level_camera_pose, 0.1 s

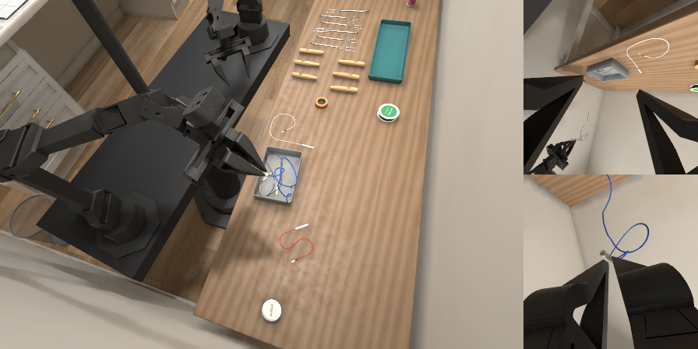R -48 419 230, 80 45 -40, 46 -2 89, 5. L -146 651 693, 29 64 -71, 93 0 38, 66. Camera 818, -9 88 46, 99 11 0
R488605308580545460546498589005 L464663423529564429593500538066

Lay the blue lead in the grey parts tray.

R488605308580545460546498589000
